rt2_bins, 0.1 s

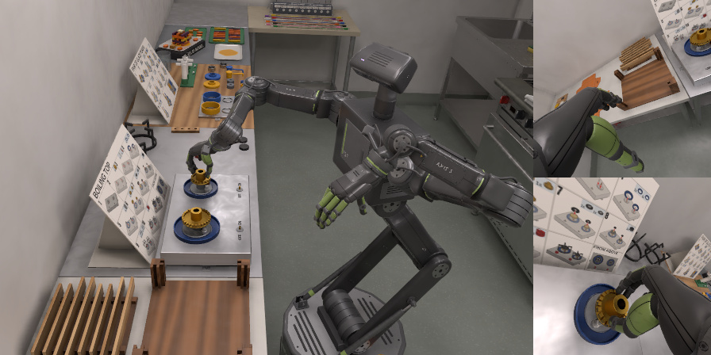R 553 -216 134, 0 -6 -100, 67 -74 4, 37, tips 14 19 124, 24 71 125, 6 71 125, -10 43 56, -22 41 51. L 333 375 353, 0 0 -100, -100 0 0, 96, tips 15 12 123, 21 -106 124, 4 -106 125, -13 -107 122, -28 -104 102. Base. Camera 827 1192 1060, -29 -78 -55, -95 31 5

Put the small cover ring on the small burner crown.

0 128 128 128 128 128 128 146 128 128 128 128 128 128 128 127 129 128 127 131 128 128 128 128 128 128 128 128 128 0 128 128 128 128 128 128 128 128 128 128 128 128 128 128 128 128 128 128
